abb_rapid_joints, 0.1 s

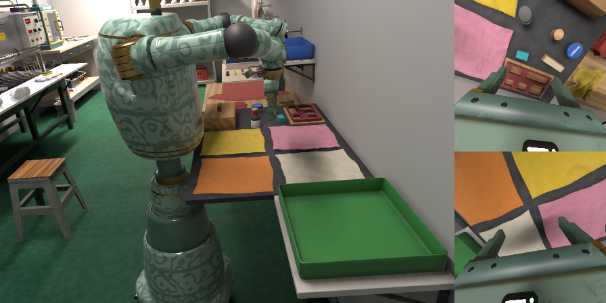R joints 102 7 -107 93 -108 88 -122, 411 19 170, 0 0 -100, 0 100 0, 110. L joints 103 73 -103 109 124 -103 88, 407 390 197, -1 0 -100, -35 94 0, 93. Torso joints 435. Base. Camera 503 -1197 583, -19 89 -42, 98 18 -7
T_ROB_R: MoveAbsJ [101.7,7.5,-106.5,93.5,-108.2,88.3,-122.2], vmax, fine, tool0;
T_ROB_R: g_MoveTo 110.0;
T_ROB_L: MoveAbsJ [103.1,73.3,-103.5,109.1,123.9,-103.2,88.1], vmax, fine, tool0;
T_ROB_L: g_MoveTo 93.0;
Set_torso [434.6];
Set_base [0.0,0.0,0.0];

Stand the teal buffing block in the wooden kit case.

T_ROB_L: MoveAbsJ [101.4,75.1,-104.2,108.7,120.8,-100.0,93.7], vmax, fine, tool0;
T_ROB_L: g_MoveTo 88.0;
Set_base [0.1,0.0,0.0];
